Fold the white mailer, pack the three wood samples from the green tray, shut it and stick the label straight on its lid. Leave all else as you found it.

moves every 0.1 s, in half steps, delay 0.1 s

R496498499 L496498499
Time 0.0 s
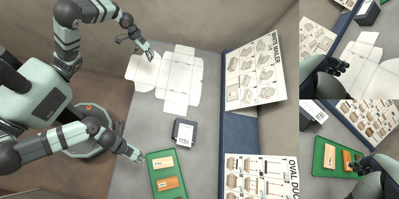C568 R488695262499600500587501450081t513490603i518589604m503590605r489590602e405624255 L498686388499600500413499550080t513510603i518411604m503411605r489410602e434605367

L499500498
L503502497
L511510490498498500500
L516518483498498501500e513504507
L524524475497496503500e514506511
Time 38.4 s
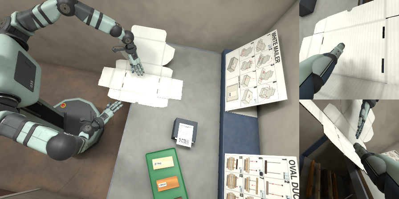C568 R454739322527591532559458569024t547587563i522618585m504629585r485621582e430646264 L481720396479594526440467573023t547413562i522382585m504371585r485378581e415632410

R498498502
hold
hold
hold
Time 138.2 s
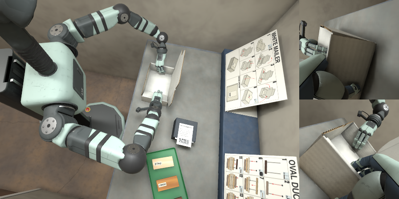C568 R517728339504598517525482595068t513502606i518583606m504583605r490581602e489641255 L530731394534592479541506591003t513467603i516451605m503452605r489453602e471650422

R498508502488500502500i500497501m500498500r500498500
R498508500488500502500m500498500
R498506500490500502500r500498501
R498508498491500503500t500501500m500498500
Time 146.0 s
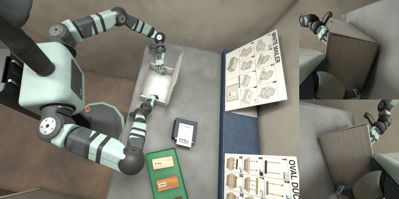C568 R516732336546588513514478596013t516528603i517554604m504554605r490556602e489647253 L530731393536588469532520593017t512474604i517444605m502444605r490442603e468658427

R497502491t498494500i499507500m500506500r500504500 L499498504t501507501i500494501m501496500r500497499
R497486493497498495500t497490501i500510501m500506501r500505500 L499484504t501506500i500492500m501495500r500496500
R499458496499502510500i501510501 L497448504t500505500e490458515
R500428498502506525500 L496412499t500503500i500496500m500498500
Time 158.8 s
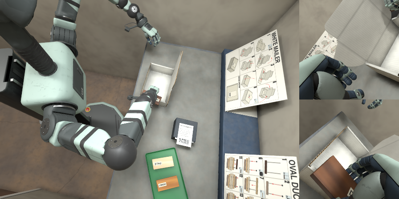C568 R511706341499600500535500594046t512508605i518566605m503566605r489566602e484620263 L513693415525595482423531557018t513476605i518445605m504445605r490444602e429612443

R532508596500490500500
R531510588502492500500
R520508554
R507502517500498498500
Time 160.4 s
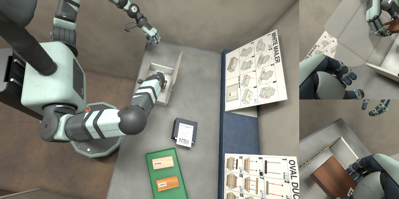C568 R519709361500600500529500596046t512508605i518566605m503566605r489566602e489626282 L513693415525595482424531557018t513476605i518445605m504445605r490444602e429612443

R511600520
R505596507e519572521
R498568498
R497534495
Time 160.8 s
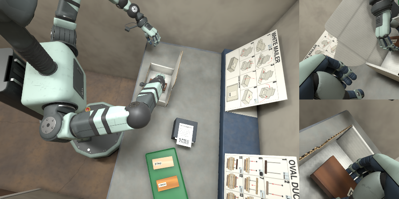C568 R521729365500600500529501596046t512508605i518566605m503566605r489566602e493639287 L513694415525595482424531556018t513476605i518445605m504445605r490444602e428612442

R496516497
R498512498
R500508500
Rt500516498i500491499m500494498r500498500
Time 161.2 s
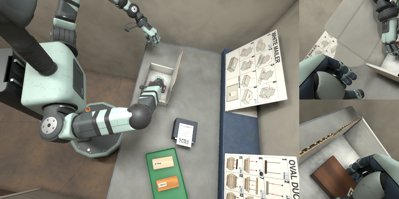C568 R521733364500600500529500596046t512508605i518566605m503566605r489566602e494641288 L513693415525595482424531557018t513476605i518445605m504445605r490444602e428612442

Rt500505500i500497500m500498500r500499500
R497498495t500499500i500501500m500501500r500501500
hold
Ri500501500m500501500r500501500
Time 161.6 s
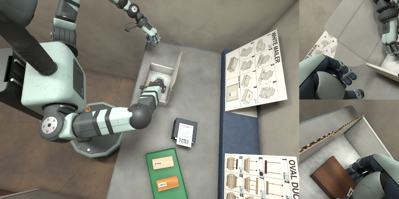C568 R521733364500600500529500596049t512505605i518567605m503567605r489566602e494641288 L513693415525595482424531557018t513476605i518445605m504445605r490444602e428612442

Rt500499500i500501500m500501500r500502500
Rt500498500i500503500m500504500r500504500
Rt500494500i500508500m500510500r500508500
Rt500495500i500508500r500508500
Rt500498500m500505500r500506500
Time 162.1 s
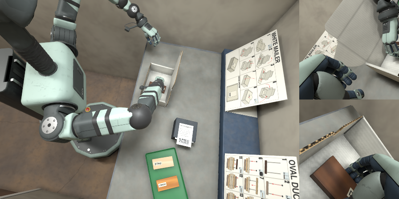C568 R521733364500600500529500596059t512502605i518573605m503574605r489573602e494641288 L513693415525595482424531557018t513476605i518445605m504445605r490444602e428612442

R498492498t500501500
R498454498
R498414498
R494394489
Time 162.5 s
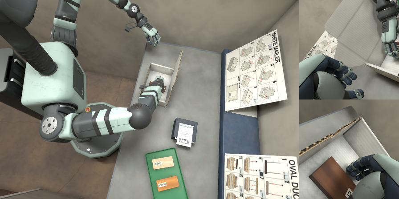C568 R521727364500600500529500596063t512501605i518576605m503577605r489577602e492635286 L513694415525595482424531557018t513476605i518445605m504445605r490444602e428612442

R486398474
R474422445500498500500e479448436
R464450420t500499500i500501500m500501500r500501500
R460478401500496498500
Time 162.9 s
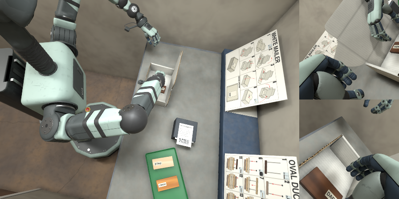C568 R517709357500600500528500596063t512501605i518576605m503577605r489577602e488623274 L513693415525595482424531556018t513476605i518445605m504445605r490444602e428612442

R461490397500494498500i500502500m500502500r500502500
R463498395500492498500
R468498394498492498500t500499500
R474498393499490496500
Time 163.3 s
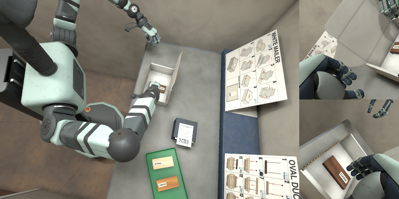C568 R510707336502600501524499597065t512500605i518578605m503578605r489579602e481620254 L513693414525595482424531557018t513476605i518445605m504445605r490444602e428612442

R478498391499490496500e452512404
R487500389499488496500
R495500388499486496500
R503500389499486494500
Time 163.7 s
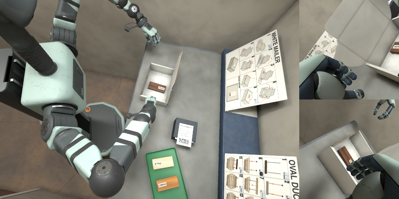C568 R506707313506600501516499599066t512499605i518578605m503579605r489579602e469623234 L513693414525595482424531557018t513476605i518445605m504445605r490444602e429612443

R508500392499486494500
R512502393499486494500
R518502392499486496500
R522504392499488496500e464522468
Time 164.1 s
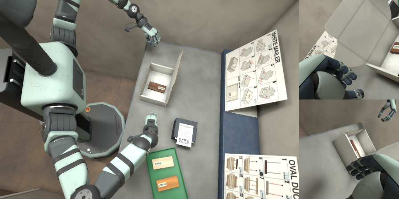C568 R508707291510599502506498600066t512499605i518578605m503579605r489579602e457628222 L513693414525595482424531557018t513476605i518445605m504445605r490444602e429612443

R526506395499488496500e475516478
R530508397499488494500e488512488
R532506398497488493500e498502498
R532506396497490495500
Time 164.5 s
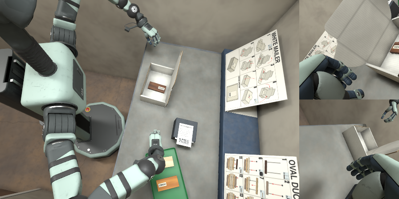C568 R514709269514599503497498600066t512499605i518578605m503579605r489579602e453631219 L513693414525595482424531557018t513476605i518445605m504445605r490444602e429612442

R532506398499490496500
R532508398499488496500
R534508398499488494500
R534508396499490494500
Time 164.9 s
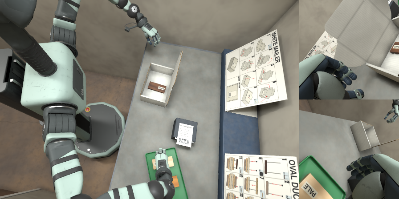C568 R521710247517599503489499599066t512499605i518578605m503579605r489579602e458630221 L513693414525595482424531557018t513476605i518445605m504445605r490444602e429612442

R531514402499490496500
R524540423499492496500
R516562448499494496500
R506550473
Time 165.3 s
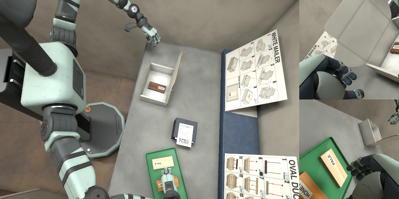C568 R527716229519598504482499598066t512499605i518578605m503579605r489579602e466638224 L513693414525595482424531557018t513476605i518445605m504445605r490444602e429612442

hold
hold
hold
hold
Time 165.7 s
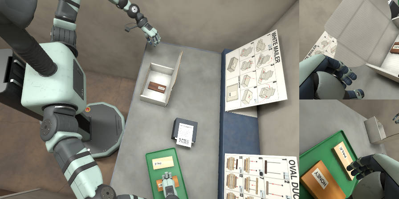C568 R528721227520598504481500598066t512499605i518578605m503579605r489579602e467640224 L513693414525595482424531557018t513476605i518445605m504445605r490444602e428612442

hold
R497498504
hold
hold
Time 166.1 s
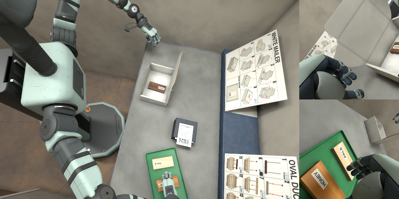C568 R528721227520598504481500598066t512499605i518578605m503579605r489579602e467640224 L513693414525595482424531557018t513476605i518445605m504445605r490444602e429612442

hold
R505518497
R511540494500498500500
R509548493
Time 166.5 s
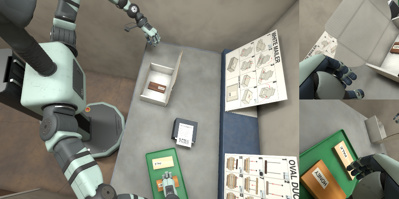C568 R529725226520598504481500598066t512499605i518578605m503579605r489579602e469643225 L513693414525595482424531557018t513476605i518445605m504445605r490444602e429612443

R502540498
R498530502
R496524501
R496514499
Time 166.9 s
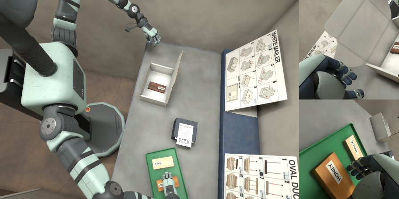C568 R530732226520598504480500598066t512499605i518578605m503579605r489579602e471649226 L513693414525595482424531557018t513476605i518445605m504445605r490444602e429612442

hold
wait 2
Rt500501500i500498500m500498500r500498500
Rt500505500i500494500m500495500r500494500
Rt500508500i500491500m500491500r500491500
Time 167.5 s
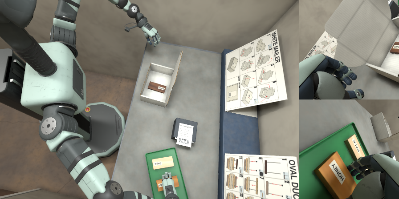C568 R530733226520598505480499598064t512501605i517578605m503576605r489577602e471650226 L513693414525595482424531557018t513476605i518445605m504445605r490444602e429612442

Rt500510500i500488500m500490500r500490500
Rt500511500i500486500m500489500r500493500
Rt500509500i500494500m500495500r500495500
Rt500498500i501495500m500501500r500495500
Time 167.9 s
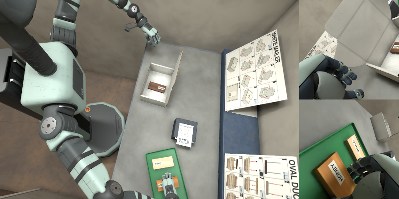C568 R530732226520598505480499598048t512508605i517569605m503568606r489567602e471650226 L513693414525595482424531557018t513476605i518445605m504445605r490444602e429612443

Rt500506499i500497500m501498499
Rt501514499i500492500m501495499r500499500
Rt501522497i500489499m500493499r500498500
Rt501520497i500488499
R498494498t500520496i500487498m500491498
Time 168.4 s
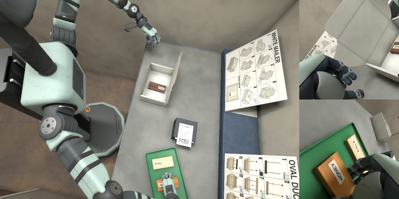C568 R530732226520598505480499598046t513510605i517569605m503568605r489566602e471650226 L513693414525595482424531557018t513476605i518445605m504445605r490444602e429612442

R498482500
R498454500t500520497
R496432501
R496444501
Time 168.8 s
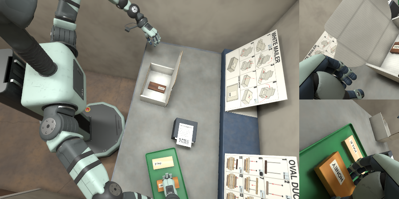C568 R530727226520598504481500598046t513509604i517568605m503568605r489564602e469644225 L513693414525595482424531557018t513476605i518445605m504445605r490444602e429612442

hold
hold
hold
hold
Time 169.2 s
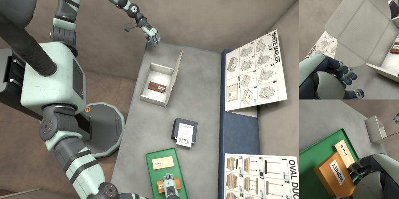C568 R530722226520598504481500598046t513509604i517568605m503568605r489564602e469642225 L513693414525595482424531557018t513476605i518445605m504445605r490444602e429612442

Ri500488499r501498500
R495476507
R491438517500502500500
R482426542500504500500
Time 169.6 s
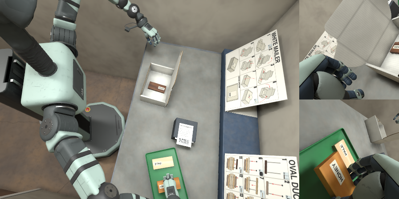C568 R530719227520598504481500598046t513509604i517568605m503568605r490564602e467638225 L513693414525595482424531557018t513476605i518445605m504445605r490444602e428612442

R469446572500508500500
R462472593500512500500
R458484601500512500500
R458488601500512500500e459496478
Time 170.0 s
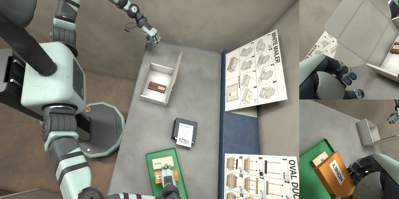C568 R524709242521598503487500599046t513509604i517568605m503568605r490564602e456628222 L513693414525595482424531557018t513476605i518445605m504445605r490444602e429612443

R460490601500512502500
R460490601500512500500
R458490601500512500500
R458490603502512500500
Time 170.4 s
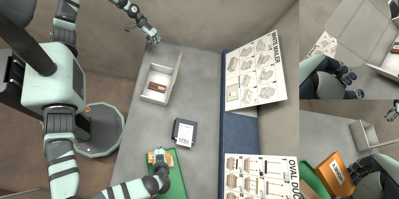C568 R516708263521598500496501600046t513509604i517568605m503568605r490563602e450628218 L513693414525595482424531557018t513476605i518445605m504445605r490444602e429612442

R460492603502510500500
R464492602502510500500
R470492603500512500500
R476494606500514500500
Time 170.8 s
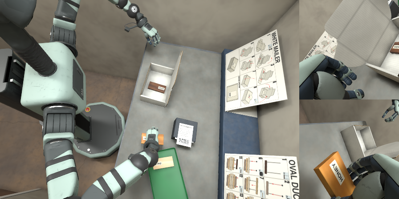C568 R509706284520598499504500600046t513509604i517568605m503568605r490563602e454625221 L513693414525595482424531557018t513476605i518445605m504445605r490444602e429612442

R480496606502514498500
R486498607502512498500e563474562
R490498608502512500500e569476579
R498500607502512500500
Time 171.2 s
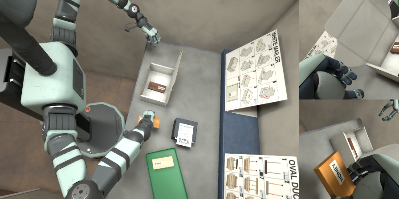C568 R506706306520598497514500599046t513509604i517568605m503568605r490563602e466619235 L513693414525595482424531557018t513476605i518445605m504445605r490444602e429612442

R504500606500512500500
R512500607500510498500
R516500606502508498500
R523500605502508500500
